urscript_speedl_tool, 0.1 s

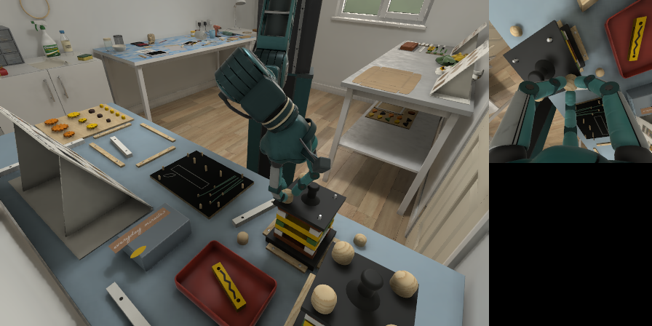R 97 338 383, 12 99 1, -99 12 9, 17, tips 0 -16 152, 14 8 153, -15 8 153. Base. Camera 501, 2 58 81, 100 -3 0

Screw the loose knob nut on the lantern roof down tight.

speedl(in_tool([0.000, 0.000, 0.000, -0.02, 0.09, 2.05]), a=5)
rq_move(228)
set_thumb([0.000, 0.000, 0.000])
set_index([0.000, 0.000, 0.000])
set_middle([0.003, -0.002, -0.010])
set_base([0.000, 0.000, 0.00])
